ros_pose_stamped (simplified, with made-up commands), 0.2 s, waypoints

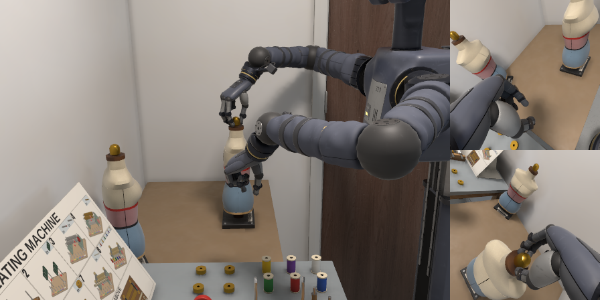R 491 -238 355, -1 0 -100, 87 49 -1, 20, tips 14 28 124, 24 63 125, 6 63 125, -10 40 59, -21 40 53. L 460 120 262, -15 -21 -97, -82 57 0, 10, tips 14 -29 124, 15 -65 126, 6 -44 74, -10 -40 66, -21 -39 60. Base. Camera 487 1152 680, 3 -96 -29, -100 -2 -3
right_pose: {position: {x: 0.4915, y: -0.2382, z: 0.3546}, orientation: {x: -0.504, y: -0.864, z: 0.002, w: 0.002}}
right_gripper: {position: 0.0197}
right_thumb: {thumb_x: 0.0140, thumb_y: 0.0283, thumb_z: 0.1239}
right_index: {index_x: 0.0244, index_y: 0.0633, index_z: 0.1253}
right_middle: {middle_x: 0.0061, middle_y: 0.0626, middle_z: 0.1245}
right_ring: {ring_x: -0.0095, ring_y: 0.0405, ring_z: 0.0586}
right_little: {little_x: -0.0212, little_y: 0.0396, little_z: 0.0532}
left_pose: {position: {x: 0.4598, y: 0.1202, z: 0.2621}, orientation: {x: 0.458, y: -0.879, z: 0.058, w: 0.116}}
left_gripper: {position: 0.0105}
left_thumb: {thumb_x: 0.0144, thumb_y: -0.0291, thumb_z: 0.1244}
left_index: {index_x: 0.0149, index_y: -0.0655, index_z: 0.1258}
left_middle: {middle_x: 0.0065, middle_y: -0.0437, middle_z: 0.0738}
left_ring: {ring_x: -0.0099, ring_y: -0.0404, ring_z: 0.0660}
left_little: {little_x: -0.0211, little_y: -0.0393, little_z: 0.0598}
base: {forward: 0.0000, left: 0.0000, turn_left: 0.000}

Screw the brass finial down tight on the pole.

right_pose: {position: {x: 0.4917, y: -0.2361, z: 0.3554}, orientation: {x: -0.665, y: -0.747, z: 0.002, w: 0.003}}
right_gripper: {position: 0.0048}
right_thumb: {thumb_x: 0.0179, thumb_y: 0.0392, thumb_z: 0.1208}
right_index: {index_x: 0.0227, index_y: 0.0567, index_z: 0.1232}
right_middle: {middle_x: 0.0055, middle_y: 0.0585, middle_z: 0.1225}
right_ring: {ring_x: -0.0096, ring_y: 0.0411, ring_z: 0.0573}
right_little: {little_x: -0.0209, little_y: 0.0400, little_z: 0.0523}
left_pose: {position: {x: 0.4600, y: 0.1209, z: 0.2624}, orientation: {x: 0.458, y: -0.879, z: 0.058, w: 0.116}}
left_gripper: {position: 0.0104}
left_thumb: {thumb_x: 0.0145, thumb_y: -0.0294, thumb_z: 0.1244}
left_index: {index_x: 0.0147, index_y: -0.0652, index_z: 0.1257}
left_middle: {middle_x: 0.0063, middle_y: -0.0440, middle_z: 0.0737}
left_ring: {ring_x: -0.0099, ring_y: -0.0405, ring_z: 0.0658}
left_little: {little_x: -0.0217, little_y: -0.0391, little_z: 0.0591}
